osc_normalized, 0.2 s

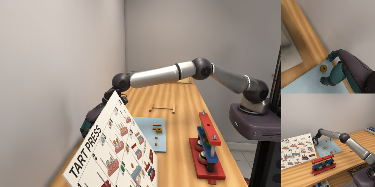R 782 312 47, 0 0 -100, 87 49 0, 64, tips 15 7 124, 24 86 125, 6 86 125, -9 40 66, -22 39 60. Base. Camera 540 1052 488, 8 -94 -32, -100 -9 0

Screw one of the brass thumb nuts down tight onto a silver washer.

[0.000, 0.000, 0.000, 0.000, 0.000, 0.000, -0.32, 0.000, 0.000, 0.000, 0.000, 0.000, 0.000, 0.000, 0.000, 0.000, 0.000, 0.000, 0.000, 0.000, 0.000, 0.000, 0.000, 0.000, 0.000]
